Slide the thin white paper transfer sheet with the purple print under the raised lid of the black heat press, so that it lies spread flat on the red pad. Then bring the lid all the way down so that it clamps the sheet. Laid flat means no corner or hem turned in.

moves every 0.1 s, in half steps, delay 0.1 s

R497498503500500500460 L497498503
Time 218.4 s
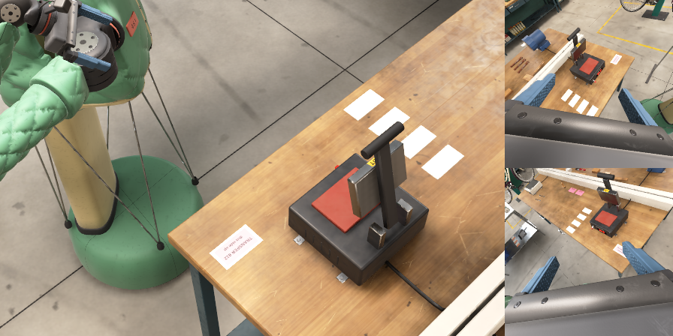C554 R417786537578562513506513401110e315850479 L552781650494557418412535531110e513845766

R502504499500502500460
R511514491501504502460
R525532478500506504460
R541550463501510506460
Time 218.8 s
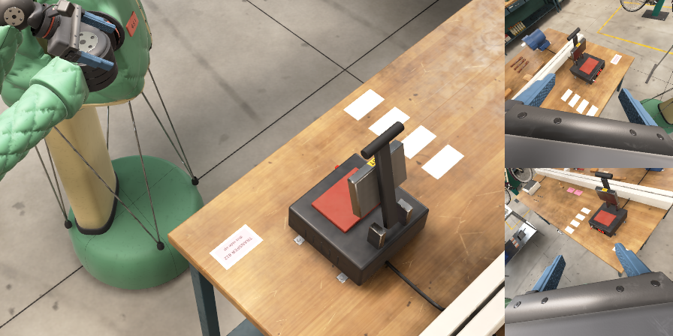C554 R420790535577563511503513401069e314851480 L552781650494557418412535531110e513845766

R552566454501514508475
R556572452500516509500
R554576455500516509500
R554578455500516509500
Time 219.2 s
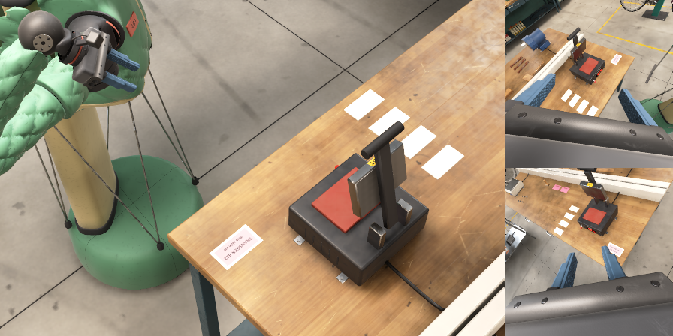C554 R433806524573568504492514401044e310854482 L553781650494557418412535531110e513845766

R553578457500516509500
R552582458501516508500e496488506
R551584461501516508500e501486502
R551586461500518509500e504478498
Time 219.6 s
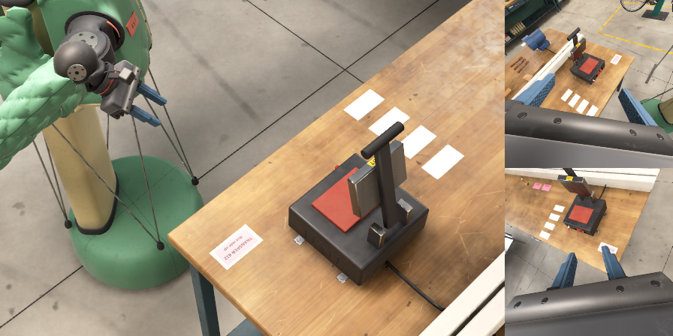C554 R443821516569572497482514403044e307853484 L552781650494557418412535531110e513845766

R548588464500518509500e511476495
R546588469500518509500
R546592471500518511500
R545594474500518511500
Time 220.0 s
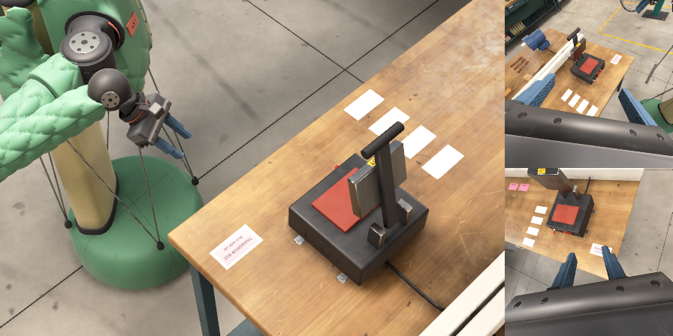C554 R456843508562578488467512407044e308847484 L552781650494557418412535531110e513845766

R541594478500516509500e535472480
R538596481500516509500e542480475
R537598484501518508500e549480472
R536600487502518510500e558478468
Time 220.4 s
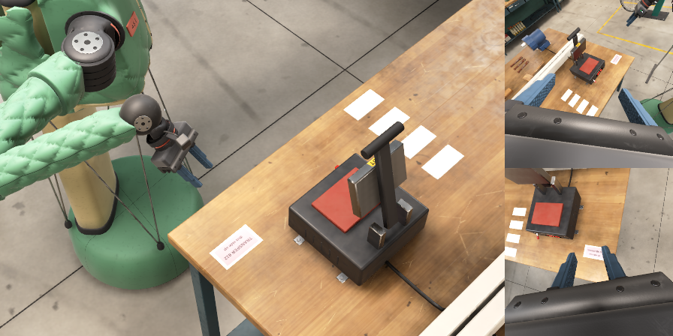C554 R465865503554582482455510411044e315843480 L553781650494557418412535531110e513845766

R531598491500516511500e562482467
R529600496500516509500e568490466
R526600500500516509500e574496466
R523600503500516509500e576500465
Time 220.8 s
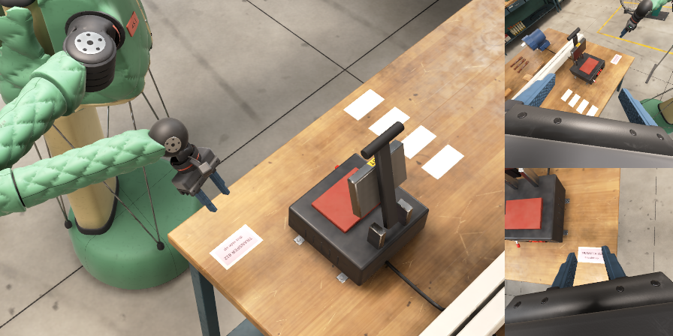C554 R472887501546586476444507418044e326840474 L553781650494557418412535531110e513845766

R520602506502516510500e581506465
R520600511502516510500
R517602514500516509500
R512600519500514509500
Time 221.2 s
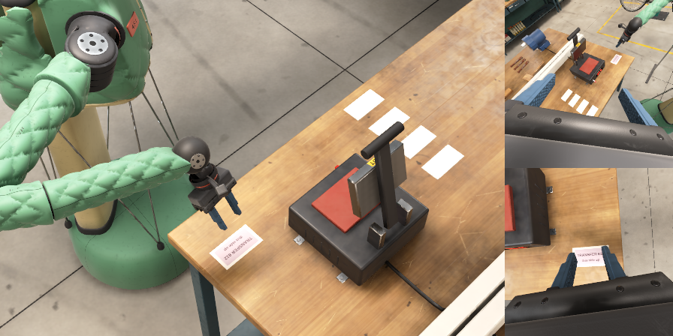C554 R477910503536589472434503425044e342841468 L553781650494557418412535531110e513844766

R508590518501512508500
R505570517501510506500 L495496504
R504550514500508504500
R500530509499506503500
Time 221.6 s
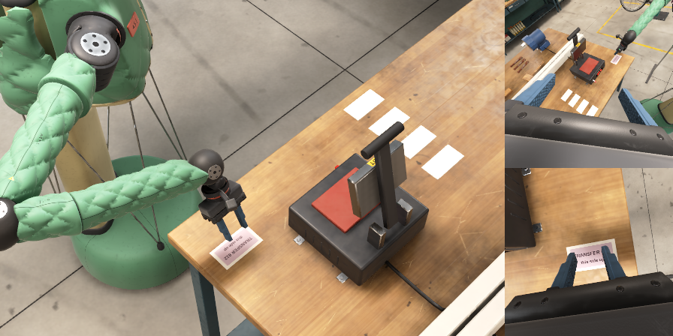C554 R478926506530591470429500430044e352843465 L553781650494557418412535531110e513844766

R498514505
hold
R499498503
hold
